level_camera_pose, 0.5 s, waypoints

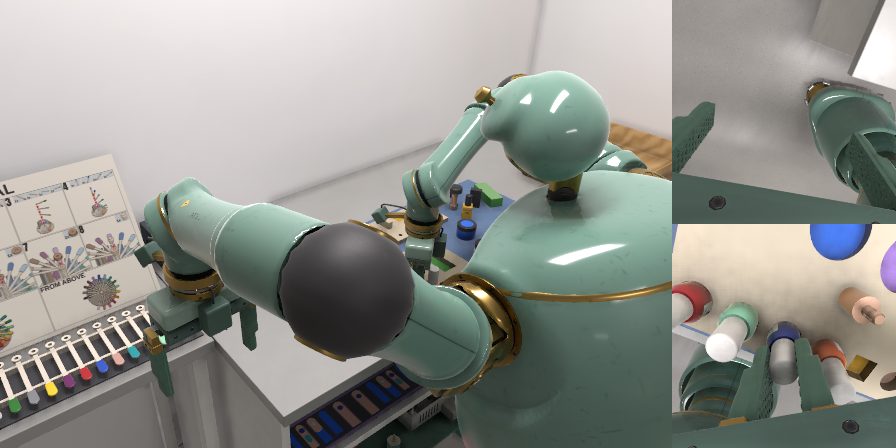R 158 677 899, 0 100 0, 25 0 97, 20. L -161 529 540, 0 100 0, 75 0 66, 110. Base. Camera 745, 0 52 86, 100 0 0
R539669475500600500525500597020 L460632385500600500575500566110 B500500500

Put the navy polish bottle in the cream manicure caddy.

R540670475500600500525500597030
